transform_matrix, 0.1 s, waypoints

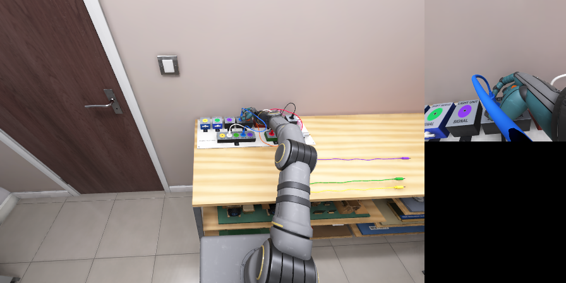R 741 -28 66, 29 74 -60, 93 -36 1, 3, tips 15 26 91, 18 45 92, 6 38 53. Base. Camera 19 155 646, 68 -3 -73, -4 -100 0
matrix: 0.206 0.933 0.294 0.741 0.563 -0.359 0.744 -0.028 0.800 0.012 -0.600 0.066; gripper: 0.003; thumb: 0.015 0.026 0.091; index: 0.018 0.045 0.092; middle: 0.006 0.038 0.053
base: 0.000 0.000 0.000

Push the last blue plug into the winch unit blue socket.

matrix: 0.206 0.933 0.295 0.742 0.562 -0.360 0.745 -0.028 0.801 0.012 -0.599 0.065; gripper: 0.000; thumb: 0.016 0.034 0.088; index: 0.018 0.037 0.087; middle: 0.006 0.038 0.054
